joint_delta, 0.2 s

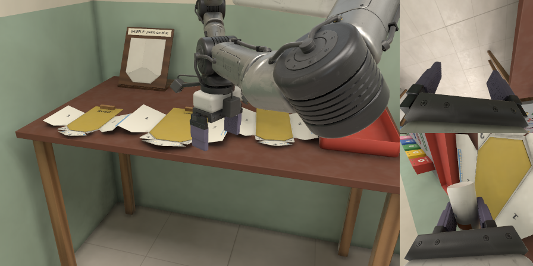R joints -40 52 -45 128 57 -76 -21, -103 -195 107, -73 37 -57, 53 -23 -82, 41. L joints 60 27 -105 128 52 -86 31, 271 58 177, 0 0 -100, -97 -25 0, 94. Torso joints 512. Base. Camera 676 632 516, -48 -76 -43, -84 54 0

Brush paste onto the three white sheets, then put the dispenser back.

R500499499500499499501494 L500501500501500500500500 B512486429
